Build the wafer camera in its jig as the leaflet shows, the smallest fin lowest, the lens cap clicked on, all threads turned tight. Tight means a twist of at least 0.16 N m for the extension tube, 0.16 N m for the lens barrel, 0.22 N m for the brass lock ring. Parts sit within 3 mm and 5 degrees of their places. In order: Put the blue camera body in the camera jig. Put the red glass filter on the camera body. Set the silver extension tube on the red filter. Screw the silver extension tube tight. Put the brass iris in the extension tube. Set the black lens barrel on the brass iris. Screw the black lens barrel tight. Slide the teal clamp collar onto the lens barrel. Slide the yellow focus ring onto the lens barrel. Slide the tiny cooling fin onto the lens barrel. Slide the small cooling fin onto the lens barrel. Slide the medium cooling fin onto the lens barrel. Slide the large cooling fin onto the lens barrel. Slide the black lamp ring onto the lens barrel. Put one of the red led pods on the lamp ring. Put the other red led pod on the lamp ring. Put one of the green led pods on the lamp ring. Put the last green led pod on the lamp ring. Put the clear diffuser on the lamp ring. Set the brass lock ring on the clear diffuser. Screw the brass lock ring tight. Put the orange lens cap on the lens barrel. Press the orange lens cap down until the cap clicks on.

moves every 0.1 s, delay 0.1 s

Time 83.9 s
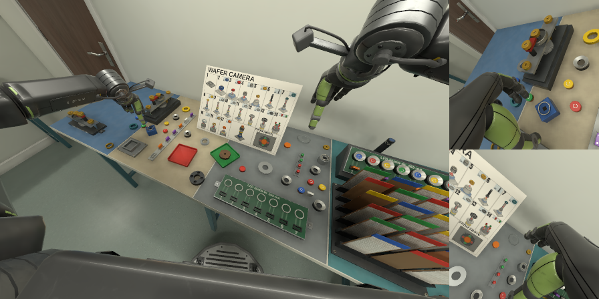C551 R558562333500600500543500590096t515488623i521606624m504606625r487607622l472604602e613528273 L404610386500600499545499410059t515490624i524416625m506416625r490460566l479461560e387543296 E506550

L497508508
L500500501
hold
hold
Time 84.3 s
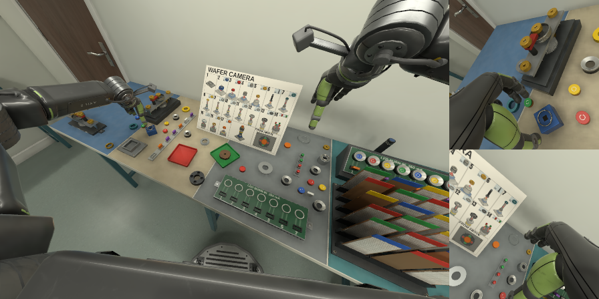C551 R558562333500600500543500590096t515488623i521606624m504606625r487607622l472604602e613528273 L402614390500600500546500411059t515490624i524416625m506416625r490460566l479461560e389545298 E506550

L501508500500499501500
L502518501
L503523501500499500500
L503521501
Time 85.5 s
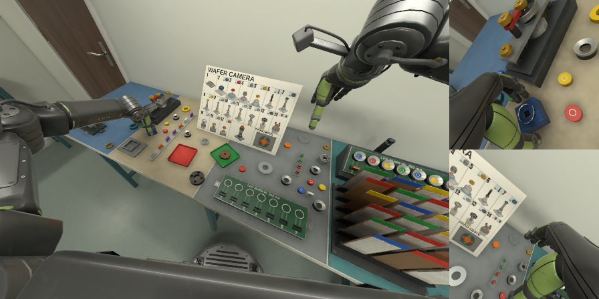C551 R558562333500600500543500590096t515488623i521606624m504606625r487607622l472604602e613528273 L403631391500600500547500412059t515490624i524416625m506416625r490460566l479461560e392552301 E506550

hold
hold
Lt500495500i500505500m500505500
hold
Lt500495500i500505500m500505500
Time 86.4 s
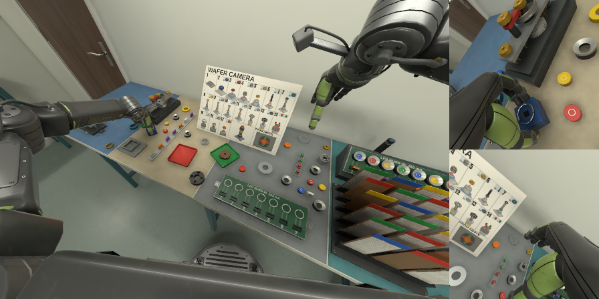C551 R558562333500600500543500590096t515488623i521606624m504606625r487607622l472604602e613528273 L403631391500600500547500412043t515483625i524425625m507425626r490460566l479461560e392552301 E506550

Lt500501500i500501500m500501500
Lt500494499i499503499m500504499r500500499l500500499
Lt501487498i499506499m500508498r500500497l500500497
Lt501482496i499508498m500508497l501500497
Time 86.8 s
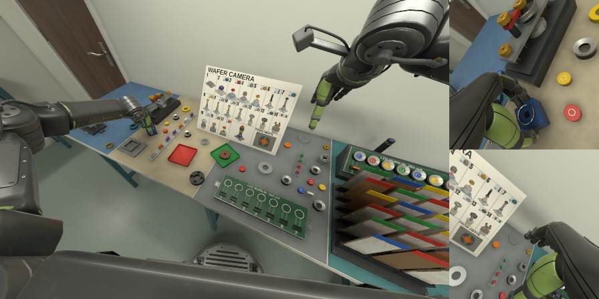C551 R558562333500600500543500590096t515488623i521606624m504606625r487607622l472604602e613528273 L403631391500600500547500412040t515482624i523426625m506426625r490460565l479461559e392552302 E506550

Lr500500497
Lt501482497i499509499m499509498r500500497l501499498
Ll500500498
Lr500500497l500500498
L501497499r500500497l500500498
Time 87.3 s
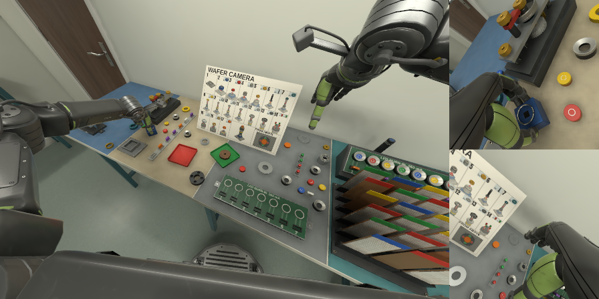C551 R558562333500600500543500590096t515488623i521606624m504606625r487607622l472604602e613528273 L403631391500600500547500412039t515481624i523427626m506427625r491460562l479460556e392552302 E506550

L500490499e502493502
L499481497500498500500r500499497l500499498
L494474487500492500500
L487472474500484500500
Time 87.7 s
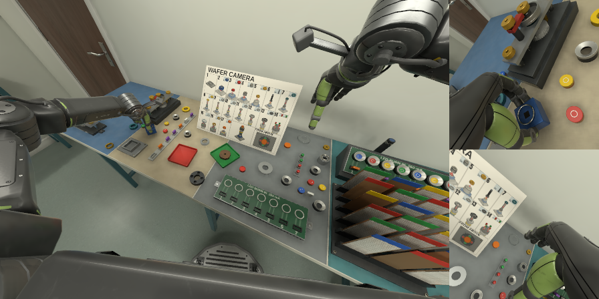C551 R558562333500600500543500590096t515488623i521606624m504606625r487607622l472604602e613528273 L403626390500600500549500413039t515481625i523427626m506427625r491460558l479460553e390548299 E506550

L479480462500478500500r499499499l500499498e478496478
L475491454500474500500e477504476
L472497451500473500500e479504476
L474499454500474500500i500509498r500499499
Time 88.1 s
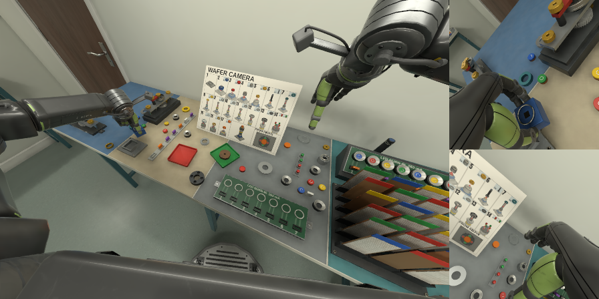C551 R558562333500600500543500590096t515488623i521606624m504606625r487607622l472604602e613528273 L393620374500600501576500435039t515481625i523427626m506427625r490459557l478459551e380547289 E506550

L480504463499479500500
L487506475499486500500
L494504487499493501500
L499501495
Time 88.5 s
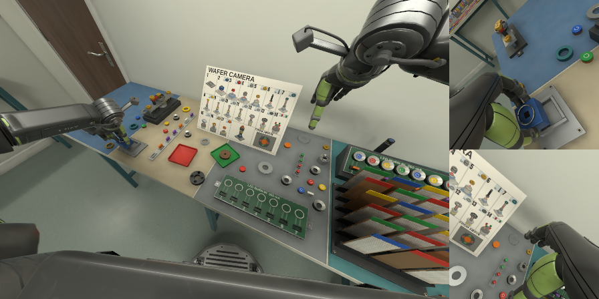C551 R558562333500600500543500590096t515488623i521606624m504606625r487607622l472604602e613528274 L386621361500600501590500456039t515481625i524427626m506427625r490458556l478458551e377548283 E506550

hold
hold
L504499508496500498500
L507500517493500497500
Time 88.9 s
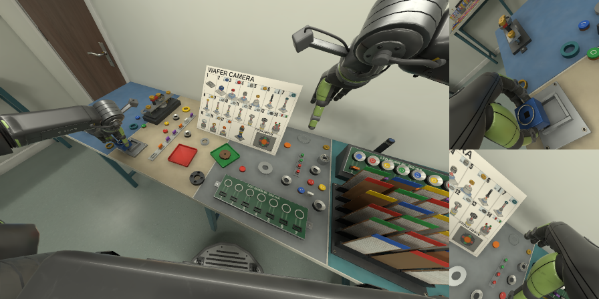C551 R558563333500600500543500590096t515488623i521606624m504606625r487607622l472604602e613528274 L385622360500600499591500458039t515481625i524427626m506427625r490458556l478458551e378548285 E506550

L506502516492500497500
L502503509494500498500
L499503503497500499500
L499502500
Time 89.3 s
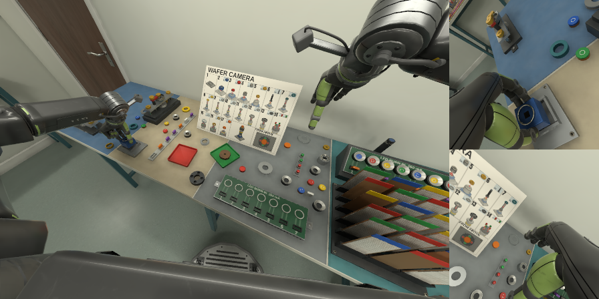C551 R558563333500600500543500590096t515488623i521606624m504606625r487607622l472604602e613528273 L387624365504599489590492458039t515481625i524427626m506427625r490458556l478458551e382548291 E506550

L499501500501500500500
L500500501503500501500
L501500500504500502500
L501501497506500503500
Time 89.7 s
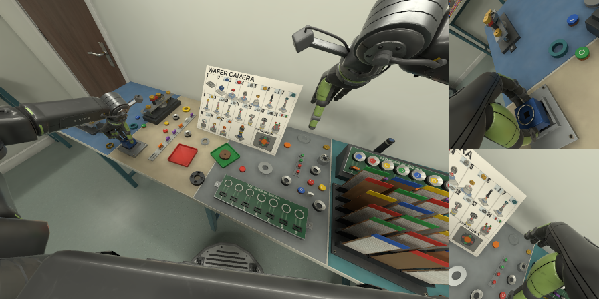C551 R558562333500600500543500590096t515488623i521606624m504606625r487607622l472604602e613528274 L387625366503600491590493458039t515481625i524428625m506427625r490458556l478458551e382549292 E506550

L500502496507500503500
L500503496506500502500
L500504496504500501500
L500504498
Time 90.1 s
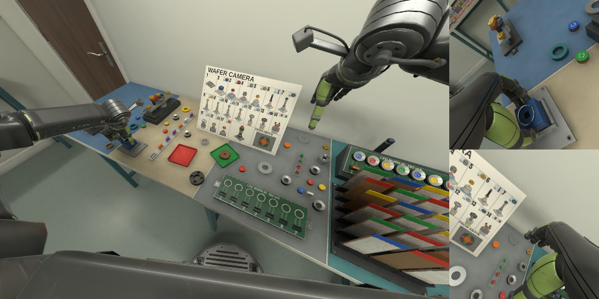C551 R558563333500600500543500590096t515488623i521606624m504606625r487607622l472604602e613528274 L387627366500600499590500457039t515482625i524428625m506428625r490458556l478458551e380550289 E506550

L500504499
L500503499
hold
hold
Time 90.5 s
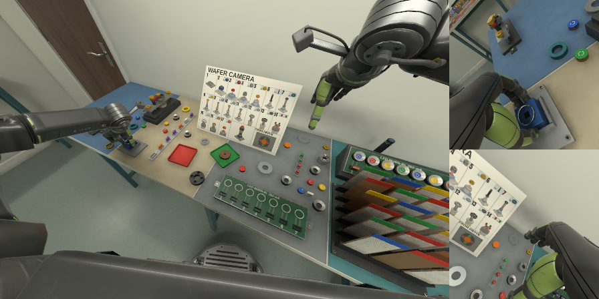C551 R558563333500600500543500590096t515488623i521606624m504606625r487607622l472604602e613528274 L387629365500600500590500457039t515482625i524428625m506428625r490458556l478458551e380551289 E506550

L500500499
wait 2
Lt501491498i499504499m500504499
Lt500501500i500501500m500501500
Lt500502500i500498500m500498500
Lt500503500i500495500m500495500
Lt500507500i500490500m500490500r500501502l500501501
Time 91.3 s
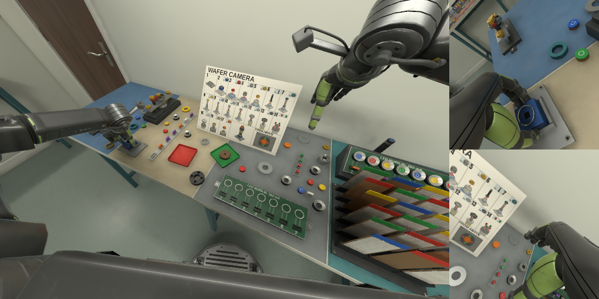C551 R558563333500600500543500590096t515488623i521606624m504606625r487607622l472604602e613528274 L387629366500600500590500457043t515484625i524426625m506426625r490458556l478458551e381551289 E506550

L501497499i500492500m500492500r500503503l500502505
L501494499t500503500i500496500m500496500r500501506l500501504
L501489499t500499500r500501504l501502504
L500484498r500500503l501501504
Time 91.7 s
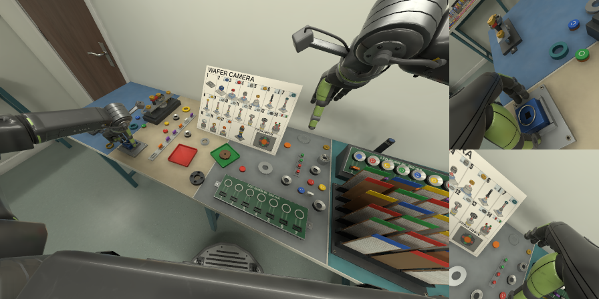C551 R558563333500600500543500590096t515488623i521606624m504606625r487607622l472604602e613528273 L387628365500600500590500457057t515490625i524418625m506418625r490460561l478460555e381550289 E506550

L499479496r500500502l501501504
L498476493r500500502e495491492
L497476491r500500502e495491492
L498484494r500500502
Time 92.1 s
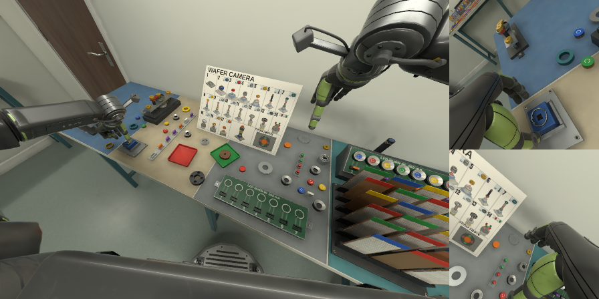C551 R558562333500600500543500590096t515488623i521606624m504606625r487607622l472604602e613528274 L386618363500600500590500457055t515488625i524418625m506418625r490460564l479461559e378547285 E506550

L500494497r500500502
hold
hold
hold
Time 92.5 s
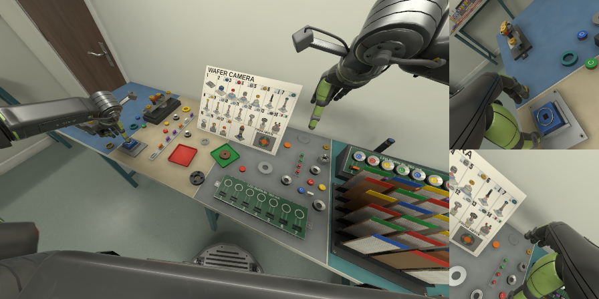C551 R558563333500600500543500590096t515488623i521606624m504606625r487607622l472604602e613528274 L386617363500600500590500457055t515488625i524418625m506418625r490460566l479461559e377546284 E506550

hold
L512499496500502500500t500495500i500505500m500505500
L526499493500505500500
L542500491500508501500i500505500m500505500
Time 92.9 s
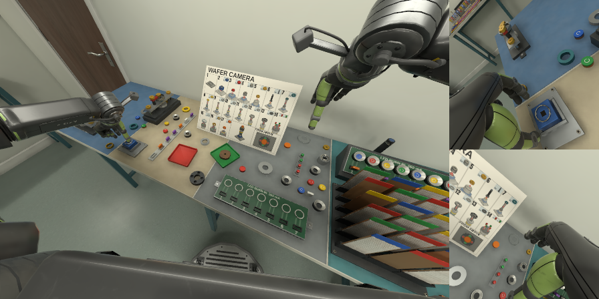C551 R558563333500600500543500590096t515488623i521606624m504606625r487607622l472604602e613528274 L389617362500600500590500455050t515486625i524421625m506421625r490460566l479461559e378546285 E506550

L553502489500510500500t500499500i500501500m500501500
L559502487500511500500t500495499i500503499m500503499r500499499
L560502486500512500500t500497500i500502500m500502500r500499500e516495519
L560502486500512500500t500495500i500503500m500503500e521494523
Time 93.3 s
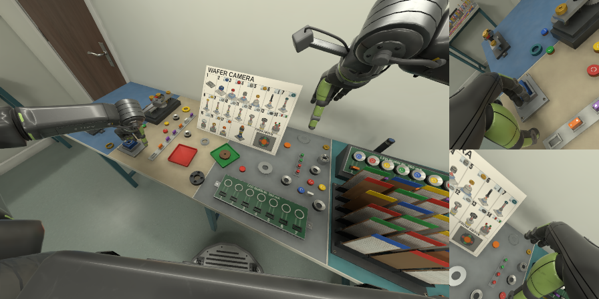C551 R558562333500600500543500590096t515488623i521606624m504606625r487607622l472604602e613528274 L415618357499600501580501440041t515481624i524425625m506425625r490460565l479461559e383545291 E506550

L559502486500511500500t500501500i500499500m500499500r500500501
L560502486500511500500t500501500i500499500m500499500
L559503486500512500500i500499500m500499500
L559502486500512500500
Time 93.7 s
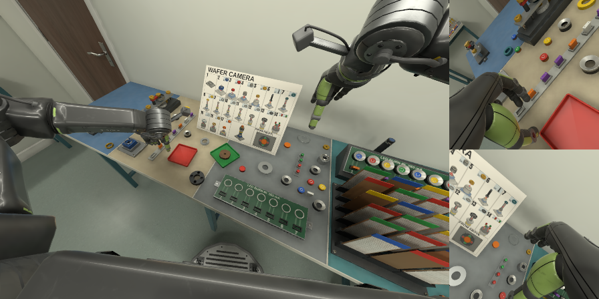C551 R558562333500600500543500590096t515488623i521606624m504606625r487607622l472604602e613528274 L438619352499600501570502429041t515481624i524425625m506425625r490460566l479461559e390544299 E506550

L559502486500511500500
L559502486500511500500e541499525
L559502487500512499500
L559502487500512499500
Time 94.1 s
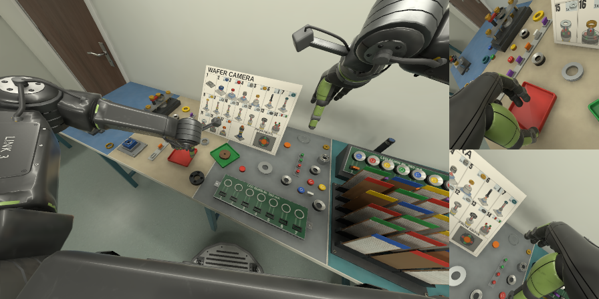C551 R558562333500600500543500590096t515488623i521606624m504606625r487607622l472604602e613528274 L463621346498600501557502418041t515481624i524425625m506425625r490460566l479461559e406545311 E506550

L558503487500511500500
L558502486501511500500
L558502486501512499500
L558502487500512499500
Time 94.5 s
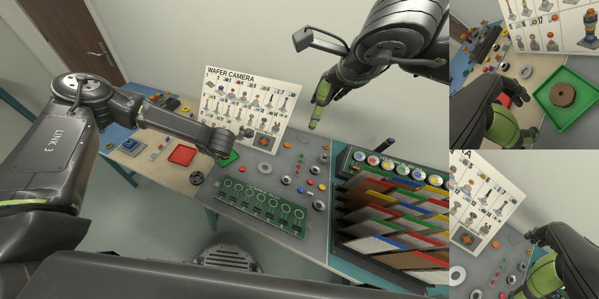C551 R558563333500600500543500590096t515488623i521606624m504606625r487607622l472604602e613528273 L489622341499600502542503409041t515481624i524425625m506425625r490460566l479461559e427546318 E506550

L557502487500511500500
L549502488501509500500
L538501491501508499500
L520499495
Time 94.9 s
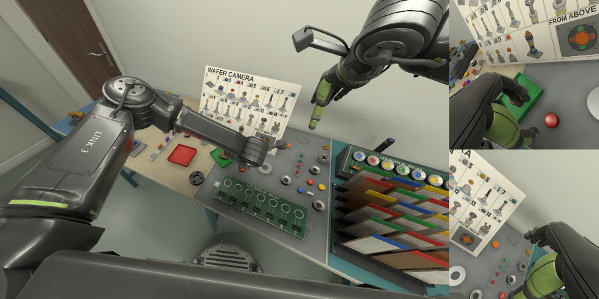C551 R557563333500600500543500590096t515488623i521606624m504606625r487607622l472604602e612528274 L514624335499600503526503404041t515481624i524425625m506425625r490460566l479461559e450549320 E506550

L505499498
hold
L498499499500500500500
L498501499
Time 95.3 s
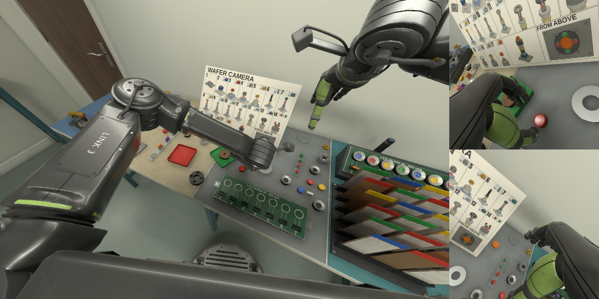C551 R557562333500600500543500590096t515488623i521606624m504606625r487607622l472604602e612528274 L516624335499600503525503403041t515481624i524425625m506425625r490460566l479461559e451550320 E506550

L499509499
L499517498
L499519498
L499517499
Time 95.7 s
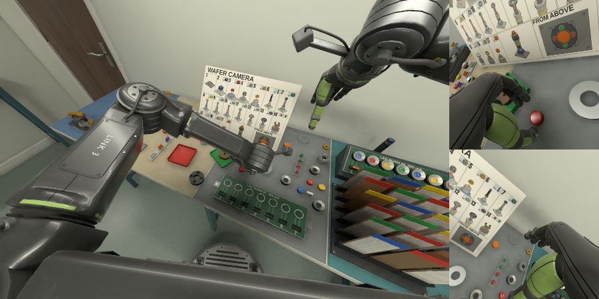C551 R557563333500600500543500590096t515488623i521606624m504606625r487607622l472604602e612528274 L515629335499600503525503403041t515481624i524425625m506425625r490460566l479461559e452552320 E506550

L499513499
L499510499
L499506499
L499504499
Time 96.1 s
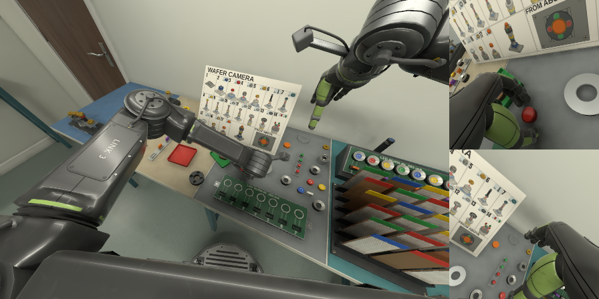C551 R557563333500600500543500590096t515488623i521606624m504606625r487607622l472604602e612528274 L516635335499600503525503403041t515481624i524425625m506425625r490460566l479461559e453556319 E506550

hold
hold
hold
L498500499t500495500i500504500m500505500
L498498499
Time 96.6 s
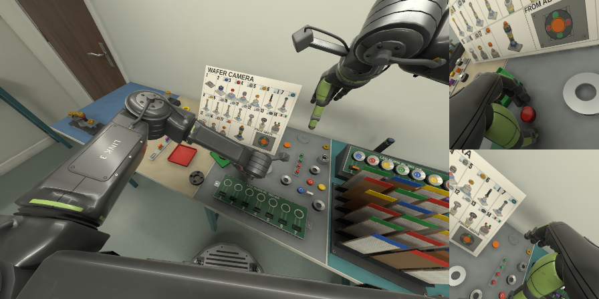C551 R557563333500600500543500590096t515488623i521606624m504606625r487607622l472604602e612528274 L516635335499600503525503403041t515481624i524425625m506425625r490460566l479461559e453557320 E506550

Li500504500m500505500
Lt500496500i500504500m500505500
Lt500496500i500504500m500505500
Lt500496500i500504500m500505500
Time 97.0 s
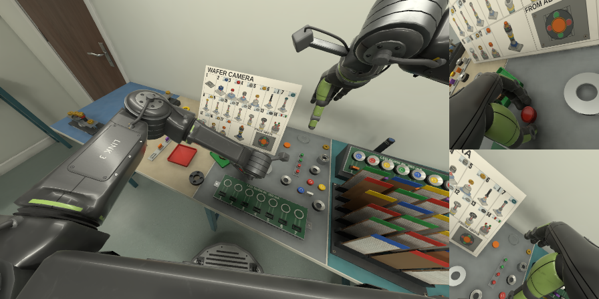C551 R557563333500600500543500590096t515488623i521606624m504606625r487607622l472604602e612528274 L515635335499600503525503403029t515476624i524431625m506432625r490460566l479461559e453556319 E506550

Lt500496500i500504500m500505500
Lt500496500i500504500m500505500
Lt500501500i500504500m501500500
Lt500501500i500505500m500499500
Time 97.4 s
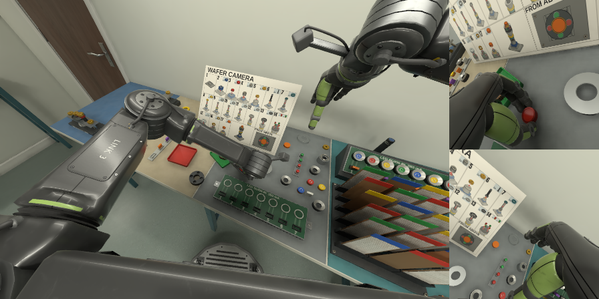C551 R557563333500600500543500590096t515488623i521606624m504606625r487607622l472604602e612528274 L515635335499600503525503403022t515473625i524436625m506436626r490460566l479461559e453556320 E506550

Lt500498499i499500500m500502499
Lt501490498i499501499m500505498r500500499
Lt501486497i499503499m500507498r500500497l500500498
Lt501489498m500505499l501500497
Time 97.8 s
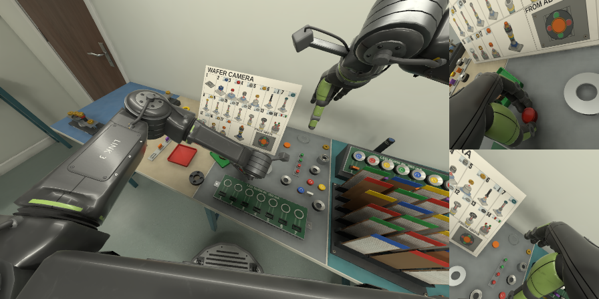C551 R557563333500600500543500590096t515488623i521606624m504606625r487607622l472604602e612528274 L515635335499600503525503403021t515472624i523436625m507436625r490460566l479461559e453556319 E506550

L498499500i500505499m499506498r500500497
L497499500t501490497r500500497l501499497
hold
Lt501489497r500500497l500500498
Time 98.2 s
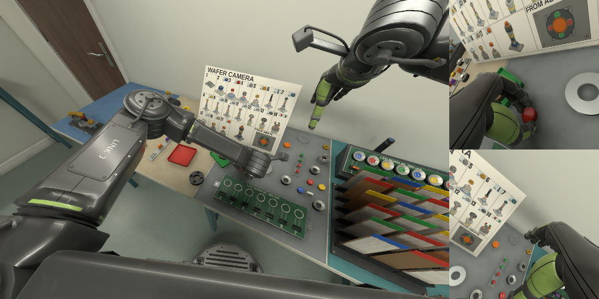C551 R557563333500600500543500590096t515488623i521606624m504606625r487607622l472604602e612528274 L515635335499600503525503403020t515471624i524436625m506437625r491460561l479461555e453556320 E506550

Li499505498r499500497l500500498
Ll500500498
L499495499t500488497m500506497r500499497l500499498
L499486499r500499498
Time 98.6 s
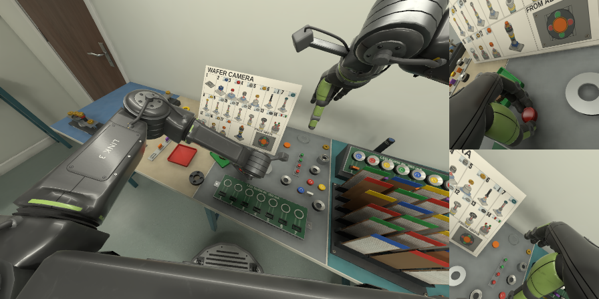C551 R557563333500600500543500590096t515488623i521606624m504606625r487607622l472604602e612528274 L515635335499600503525503403019t515471624i524436625m506437625r490460559l479460553e453556320 E506550

L491477501500498500500i499506499l500499499
L475471504500495500500t501487497r500499499l500499499
L458474508500492500500m500507498
L447484511500489500500t502486496r500499499l500499499
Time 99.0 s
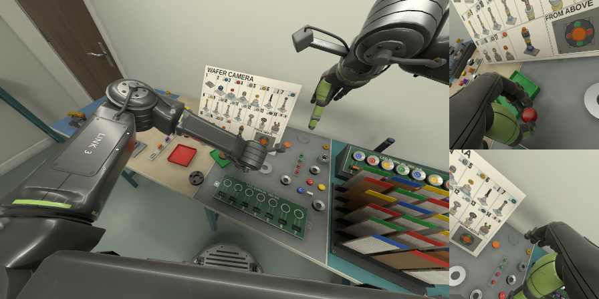C551 R557563333500600500543500590096t515488623i521606624m504606625r487607622l472604602e612528274 L505624337499600503532503405019t515471624i524437625m506437625r490458557l478459551e443548320 E506550

L442493512500489500500i499506498r499499499
L440495512500489500500
L440495512500488500500i498507498m500508497
L441496512500488500500
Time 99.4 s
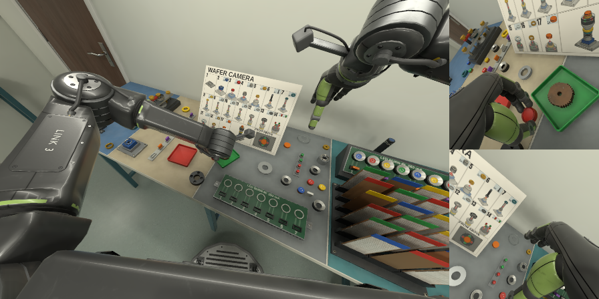C551 R558562333500600500543500590096t515488623i521606624m504606625r487607622l472604602e613528273 L483622342499600503546503411019t515471624i524437625m506437625r490458556l478458551e427546318 E506550

L441496512500489500500
L441496512500489501500
L440495512500489501500
L441495512500489500500
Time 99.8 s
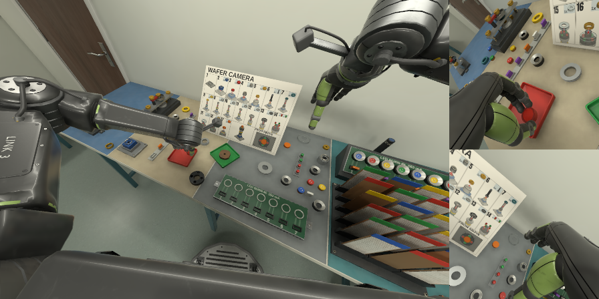C551 R558562333500600500543500590096t515488623i521606624m504606625r487607622l472604602e613528273 L454620348498600502562503421019t515471624i523436625m506437625r490458556l478458551e402544308 E506550

L442495512500489500500
L442496512500488501500e470498476
L441496512500488501500e475498477
L441495512500489501500
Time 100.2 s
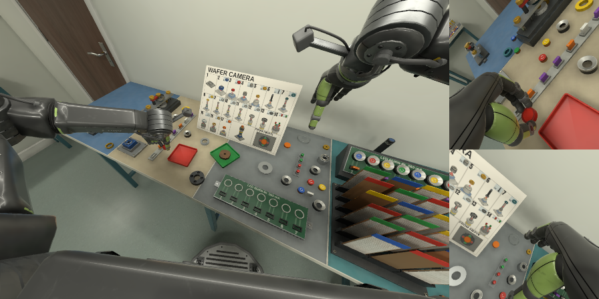C551 R558562333500600500543500590096t515488623i521606624m504606625r487607622l472604602e613528274 L432619353498600502573502432019t515471624i523436625m506437625r490458556l478458551e391544300 E506550

L442495512501489500500
L442495512501489500500
L442495512500489501500
L442496512500489501500
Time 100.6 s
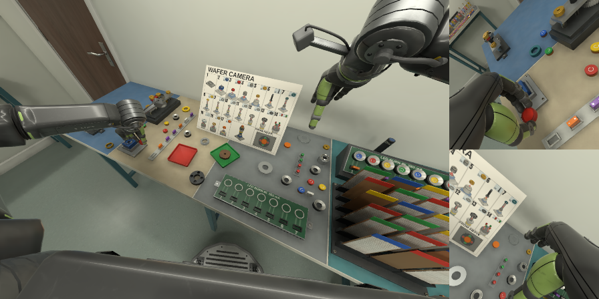C551 R558562333500600500543500590096t515488623i521606624m504606625r487607622l472604602e613528274 L403617359498600501585502447019t515471624i523436625m506437625r490458556l478458551e380545288 E506550

L450501510500490500500
L465510507501493500500e499502499
L481512503501496501500e501502502
L493506501
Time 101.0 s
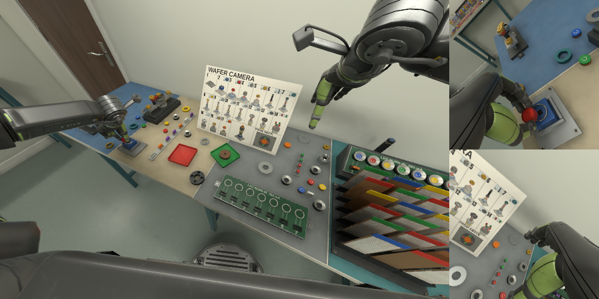C551 R558562333500600500543500590096t515488623i521606624m504606625r487607622l472604602e613528274 L387620363498600501590502456019t515471624i523436625m506437625r490458556l478458551e378547286 E506550

hold
hold
L502498498
L502499500499499501500
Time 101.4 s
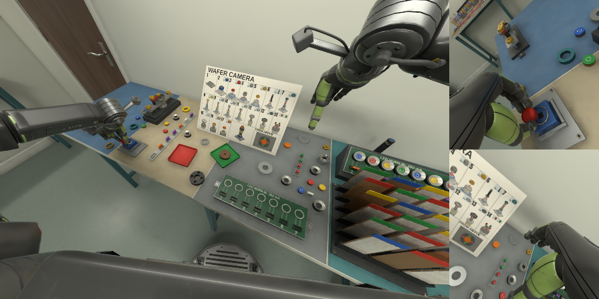C551 R558563333500600500543500590096t515488623i521606624m504606625r487607622l472604602e613528274 L386621363497600501590503456019t515471624i523436625m506437625r490458556l478458551e378547286 E506550

L501502504496499502500t500487497r500499500
L502504506495500502500
L503504504495500502500
L503503502497500502500
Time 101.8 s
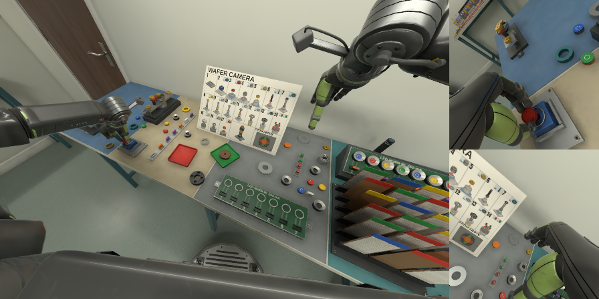C551 R558563333500600500543500590096t515488623i521606624m504606625r487607622l472604602e613528274 L386623365495600496590502457019t514471624i523437625m506437625r490457556l478458551e381547290 E506550

L502501501
L501501500
L500500500501500500500t502486496
L500501499503500499500
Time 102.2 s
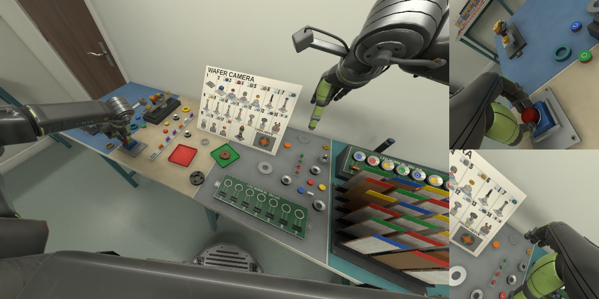C551 R558563333500600500543500590096t515488623i521606624m504606625r487607622l472604602e613528274 L387624366494600494590503457019t514472625i523437625m506438625r490457556l478458551e383548292 E506550

L500502498506500497500
L499502497506500497500
hold
L500501499501500499500
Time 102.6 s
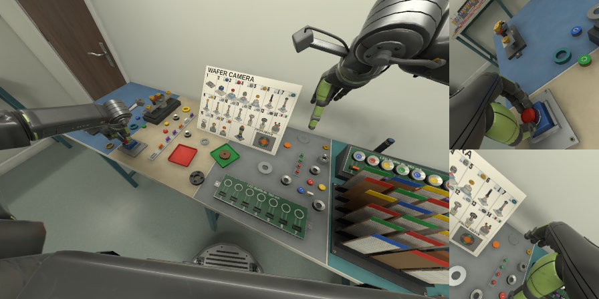C551 R558563333500600500543500590096t515488623i521606624m504606625r487607622l472604602e613528274 L387624366497600501590503457019t514472625i523438625m506438625r490457556l478458551e380548289 E506550

hold
hold
Lt501492498i500503499m500503499
L500499498t500499500i500501500m500501500
L500498498t500502500i500498500m500498500
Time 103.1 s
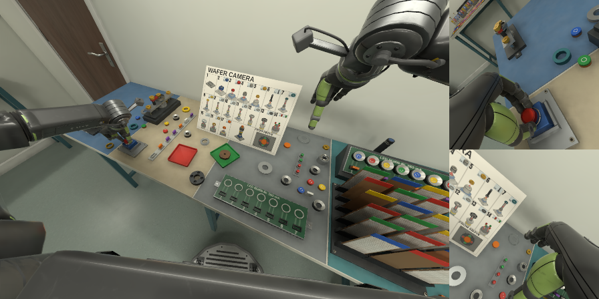C551 R558563333500600500543500590096t515488623i521606624m504606625r487607622l472604602e613528274 L387624366497600502590503457020t514473625i523438625m506438625r490457556l478458551e380548289 E506550

L501497499t500504500i500496500m500496500
L502493499t500505500i500493500m500493500r500501502l500501501
L502490499i500494500m500493500r500503503l500501503
L502493499t501501499m500496500r500502506l501502506
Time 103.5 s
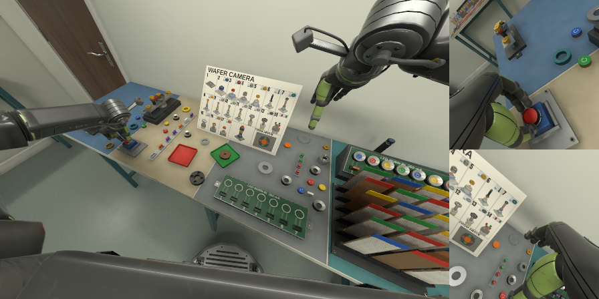C551 R558563333500600500543500590096t515488623i521606624m504606625r487607622l472604602e613528273 L387623365497600501590503457028t514477625i523434625m506434625r490457556l478459551e380548288 E506550

Lr500500505l500500504
Lt501499500r500500503l500500502
Lr500500502l500500502
L500498499r500500502
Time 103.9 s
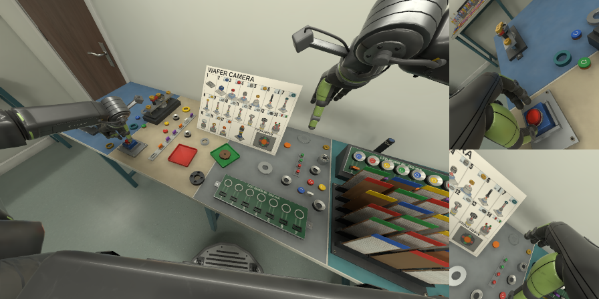C551 R558563333500600500543500590096t515488623i521606624m504606625r487607622l472604602e613528274 L387622365497600501590503457033t515478624i523430625m506430625r490459562l478460556e380548288 E506550

Lt500499500r500500502
Lt500495500i500510500m500510500r500501503l501501503
Lt500495500l501501502
Lt500495500i500505500m500504500
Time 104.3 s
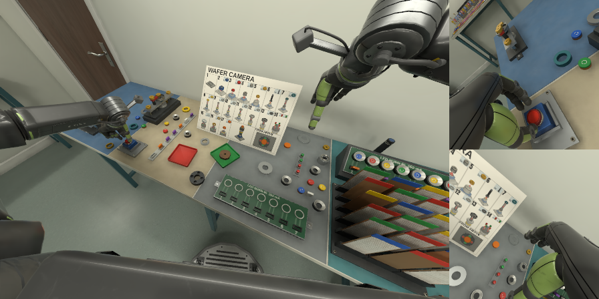C551 R558563333500600500543500590096t515488623i521606624m504606625r487607622l472604602e613528274 L387621365497600501590503457022t515474624i524437625m506437625r490460566l479461559e380548288 E506550

Lt500495500i500502500m500502500
Lt500495500
Lt500498500i501500500m500499500
Lt500495498i500503499m500502499r500500499
